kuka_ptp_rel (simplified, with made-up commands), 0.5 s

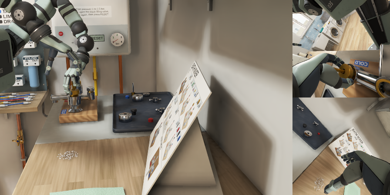R joints 158 51 61 137 73 -9 -7, 402 -210 248, 0 0 -100, 100 0 0, 81, tips 13 -10 103, 18 89 104, 3 90 105, -11 90 102. L joints 140 28 31 122 6 -37 -106, 360 83 119, 3 1 -100, 41 91 3, 46, tips 14 -9 105, 20 -68 105, 6 -68 105, -9 -34 49. Torso joints 767. Base. Camera 663 -1212 433, -1 97 -26, 100 0 -2

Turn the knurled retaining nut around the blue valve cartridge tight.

R: PTP_REL {A1 -0.12, A2 -0.08, A3 -0.05, A4 -0.26, A5 -0.04, A6 0.02, A7 -0.19}
L: PTP_REL {A1 6.17, A2 5.82, A3 1.19, A4 17.39, A5 7.92, A6 37.54, A7 41.91}
L: GRIP(35.7)
L: SET_thumb({thumb_x -1.7, thumb_y -5.5, thumb_z 0.0})
L: SET_index({index_x 0.0, index_y 5.0, index_z 0.1})
L: SET_middle({middle_x 0.0, middle_y 4.4, middle_z 0.1})
L: SET_ring({ring_x 0.0, ring_y 0.5, ring_z 5.9})
